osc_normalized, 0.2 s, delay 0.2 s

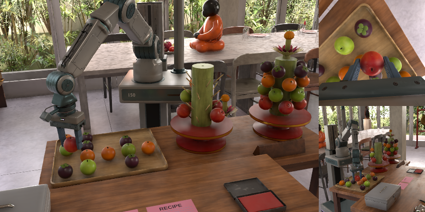R 603 -207 90, -4 1 -100, -27 -96 0, 53. Base. Camera 1507 182 590, -93 -8 -37, -8 100 -2

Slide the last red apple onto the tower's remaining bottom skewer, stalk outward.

[-0.050, 0.283, 0.091, 0.031, 0.118, -0.014, 0.12, 0.000, 0.000, 0.000]
